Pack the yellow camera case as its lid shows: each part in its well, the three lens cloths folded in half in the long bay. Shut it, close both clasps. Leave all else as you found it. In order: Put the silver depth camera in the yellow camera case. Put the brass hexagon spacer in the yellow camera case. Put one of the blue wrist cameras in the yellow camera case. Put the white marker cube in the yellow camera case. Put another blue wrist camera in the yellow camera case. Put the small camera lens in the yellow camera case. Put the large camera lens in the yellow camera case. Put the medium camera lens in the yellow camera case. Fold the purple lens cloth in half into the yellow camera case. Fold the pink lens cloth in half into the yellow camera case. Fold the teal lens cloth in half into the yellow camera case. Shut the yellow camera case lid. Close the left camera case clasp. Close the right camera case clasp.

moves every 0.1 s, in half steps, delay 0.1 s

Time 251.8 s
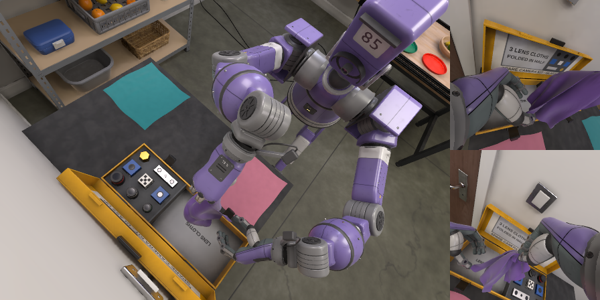C563 R519625284500600500434500425000t515539625i522550626m505548625r487547621e529616366 L537664272458555572564461566045t515484624i521423625m504424625r487423621e640655278

L484518526
L488514520
L492510514
L496506508
hold
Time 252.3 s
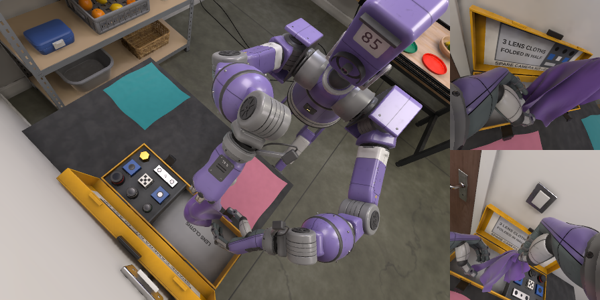C563 R519625284500600500434500425000t515539625i522550626m505548625r487547621e529616366 L535667276458555572564461567045t515484624i521423625m504424625r487423621e639657279

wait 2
Lt500495500i500505500m500504500r500505500
hold
Lt500495500i500505500m500504500r500505500
Lt500496500i500505500m500504500r500505500
Lt500496500i500505500m500504500r500505500
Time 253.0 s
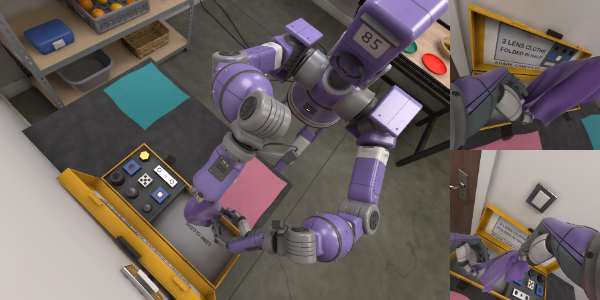C563 R519625284500600500434500425000t515539625i522550626m505548625r487547621e529616366 L535667276458555572564461566036t515479624i521428625m504428625r487428621e639657279

Lt500496500i500505500m500504500r500505500
Lt500496500i500505500m500504500r500505500
Lt500496500i500505500m500504500r500505500
Lt500496500i500505500m500504500r500505500
Lt500496500i500505500m500504500r500505500
